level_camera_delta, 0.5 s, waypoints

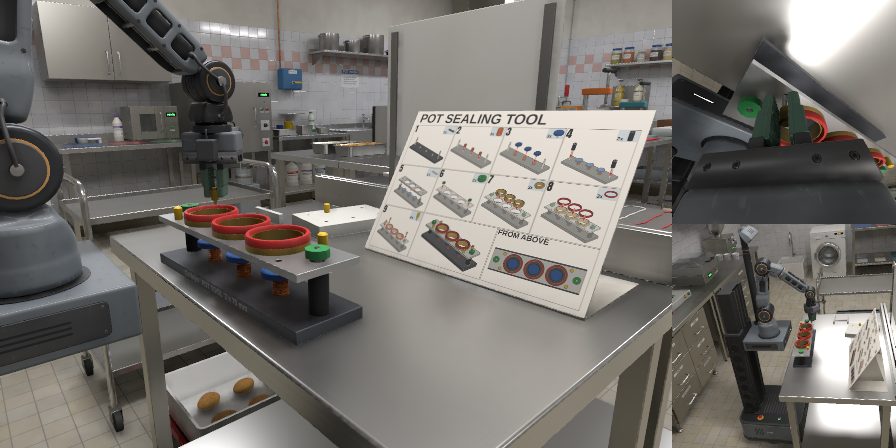R -222 141 830, 0 100 0, 100 0 -2, 13. Base. Camera 273, 0 24 97, 100 1 0

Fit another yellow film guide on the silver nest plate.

R500511501500500500495 B500500500
